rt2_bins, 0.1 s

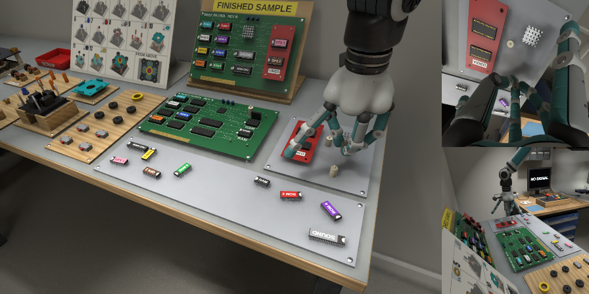R 690 -91 59, 0 0 -100, -21 -98 0, 8, tips 0 -11 146, 103 -33 138, 7 10 146, -7 10 147, -101 -33 139. Camera 269 -257 406, 48 60 -64, 74 -67 -7

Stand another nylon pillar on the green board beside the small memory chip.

0 119 146 129 128 128 119 255 128 128 128 127 128 129 128 128 128 128 128 128 130 129 129
